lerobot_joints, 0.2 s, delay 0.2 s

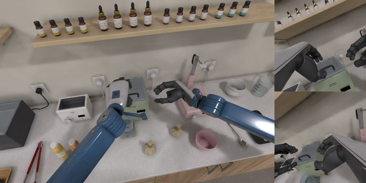R joints 32 31 -54 98 14 -29 104, 793 29 275, 23 86 -46, 97 -26 0, 40, tips 21 36 177, 34 97 178, 9 97 178, -14 57 94, -30 55 85. L joints 24 42 -41 110 -6 -40 67, 809 182 307, 56 -26 -79, -82 0 -58, 50, tips 21 -30 177, 30 -102 178, 6 -103 178, -18 -103 173, -39 -106 155. Torso joints 725. Camera 286 204 887, 67 -8 -74, -16 -99 -3
{"right_j1.pos": 31.8, "right_j2.pos": 31.0, "right_j3.pos": -53.6, "right_j4.pos": 98.0, "right_j5.pos": 14.0, "right_j6.pos": -28.7, "right_j7.pos": 103.7, "right_grip.pos": 29, "right_thumb_x.pos": 21.3, "right_thumb_y.pos": 35.7, "right_thumb_z.pos": 176.7, "right_index_x.pos": 33.6, "right_index_y.pos": 96.7, "right_index_z.pos": 178.3, "right_middle_x.pos": 9.0, "right_middle_y.pos": 97.0, "right_middle_z.pos": 177.6, "right_ring_x.pos": -14.1, "right_ring_y.pos": 57.1, "right_ring_z.pos": 93.8, "right_little_x.pos": -30.4, "right_little_y.pos": 55.4, "right_little_z.pos": 84.7, "left_j1.pos": 23.6, "left_j2.pos": 41.5, "left_j3.pos": -41.1, "left_j4.pos": 110.1, "left_j5.pos": -5.6, "left_j6.pos": -39.9, "left_j7.pos": 67.2, "left_grip.pos": 37, "left_thumb_x.pos": 21.3, "left_thumb_y.pos": -30.5, "left_thumb_z.pos": 176.6, "left_index_x.pos": 29.7, "left_index_y.pos": -101.9, "left_index_z.pos": 178.1, "left_middle_x.pos": 5.9, "left_middle_y.pos": -102.6, "left_middle_z.pos": 177.7, "left_ring_x.pos": -17.6, "left_ring_y.pos": -102.8, "left_ring_z.pos": 172.6, "left_little_x.pos": -39.2, "left_little_y.pos": -105.9, "left_little_z.pos": 155.1, "t1.pos": 725.3}

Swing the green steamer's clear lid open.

{"right_j1.pos": 31.8, "right_j2.pos": 31.0, "right_j3.pos": -53.6, "right_j4.pos": 98.1, "right_j5.pos": 14.0, "right_j6.pos": -28.7, "right_j7.pos": 103.7, "right_grip.pos": 29, "right_thumb_x.pos": 21.5, "right_thumb_y.pos": 35.4, "right_thumb_z.pos": 176.7, "right_index_x.pos": 33.5, "right_index_y.pos": 96.6, "right_index_z.pos": 178.4, "right_middle_x.pos": 9.1, "right_middle_y.pos": 97.1, "right_middle_z.pos": 177.5, "right_ring_x.pos": -14.1, "right_ring_y.pos": 57.1, "right_ring_z.pos": 93.9, "right_little_x.pos": -30.0, "right_little_y.pos": 55.8, "right_little_z.pos": 85.0, "left_j1.pos": 24.0, "left_j2.pos": 37.8, "left_j3.pos": -41.5, "left_j4.pos": 104.7, "left_j5.pos": -7.9, "left_j6.pos": -37.0, "left_j7.pos": 66.8, "left_grip.pos": 26, "left_thumb_x.pos": 21.5, "left_thumb_y.pos": -38.4, "left_thumb_z.pos": 176.6, "left_index_x.pos": 29.7, "left_index_y.pos": -93.3, "left_index_z.pos": 178.1, "left_middle_x.pos": 5.9, "left_middle_y.pos": -93.8, "left_middle_z.pos": 177.7, "left_ring_x.pos": -17.6, "left_ring_y.pos": -93.9, "left_ring_z.pos": 172.6, "left_little_x.pos": -39.3, "left_little_y.pos": -97.0, "left_little_z.pos": 155.0, "t1.pos": 725.3}
